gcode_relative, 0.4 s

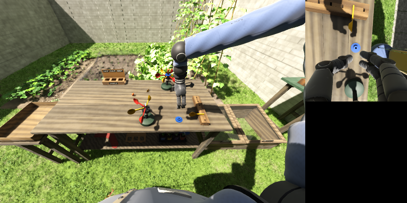R 633 -225 991, -9 -15 -98, -99 6 8, 18, tips 0 -21 177, 15 19 178, -15 20 178. Base. Camera 139 -10 1508, 72 -3 -70, -5 -100 0

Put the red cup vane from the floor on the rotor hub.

G91 G1 X-4.6 Y96.7 Z38.5 A3.2 B-2.0 C6.1 S18.3
